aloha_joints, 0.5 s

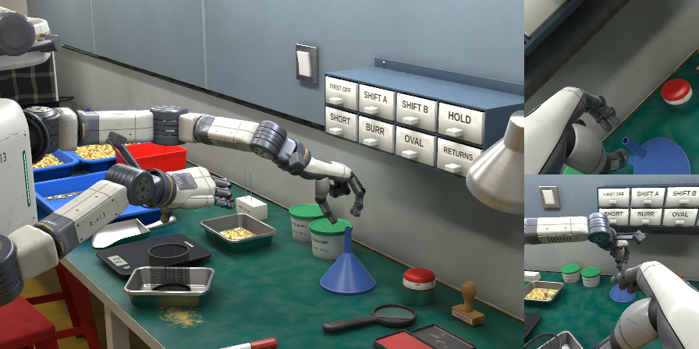R joints 70 42 -66 113 85 -37 38, 417 68 239, -18 69 -70, 78 54 32, 96, tips 15 -9 124, 21 102 125, 3 102 125, -12 102 122, -28 101 104. L joints 84 42 -84 69 39 -65 68, 653 308 156, 23 12 -97, -84 -48 -25, 32, tips 15 -23 124, 23 -70 125, 7 -70 125, -10 -40 66, -22 -39 60. Torso joints 485. Camera 905 -1350 722, -24 93 -28, 97 24 -2
[1.472, 0.729, -1.464, 1.211, 0.679, -1.131, 1.184, 0.33, 0.015, -0.023, 0.124, 0.023, -0.070, 0.125, 0.007, -0.070, 0.125, -0.010, -0.040, 0.066, -0.022, -0.039, 0.060, 1.218, 0.738, -1.151, 1.979, 1.481, -0.637, 0.661, 1.00, 0.015, -0.009, 0.124, 0.021, 0.102, 0.125, 0.003, 0.102, 0.125, -0.012, 0.102, 0.122, -0.028, 0.101, 0.104, 0.485]

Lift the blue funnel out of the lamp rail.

[1.468, 0.689, -1.452, 1.119, 0.731, -1.115, 1.125, 0.33, 0.015, -0.023, 0.124, 0.023, -0.070, 0.125, 0.007, -0.070, 0.125, -0.010, -0.040, 0.066, -0.021, -0.039, 0.059, 1.218, 0.737, -1.151, 1.979, 1.479, -0.638, 0.663, 1.00, 0.015, -0.009, 0.124, 0.021, 0.102, 0.126, 0.004, 0.102, 0.125, -0.012, 0.102, 0.122, -0.028, 0.101, 0.104, 0.485]
